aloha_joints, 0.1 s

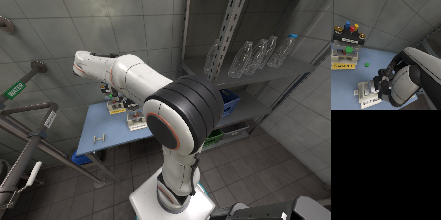R joints -7 -3 104 -59 79 54, 574 -49 1037, 0 0 -100, 52 -85 0, 5, tips 25 47 154, 26 83 157, 9 63 91, -14 60 82, -31 59 74. Torso joints 391. Base. Camera 3 104 1461, 54 -46 -70, -65 -76 0
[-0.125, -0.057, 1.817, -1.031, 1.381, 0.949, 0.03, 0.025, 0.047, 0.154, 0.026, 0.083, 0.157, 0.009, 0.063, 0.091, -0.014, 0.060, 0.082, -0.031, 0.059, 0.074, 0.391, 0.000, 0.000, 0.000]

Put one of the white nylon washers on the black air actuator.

[-0.124, -0.056, 1.824, -1.030, 1.372, 0.957, 0.00, 0.025, 0.051, 0.152, 0.026, 0.079, 0.156, 0.009, 0.062, 0.092, -0.014, 0.060, 0.082, -0.030, 0.058, 0.074, 0.391, 0.000, 0.000, 0.000]
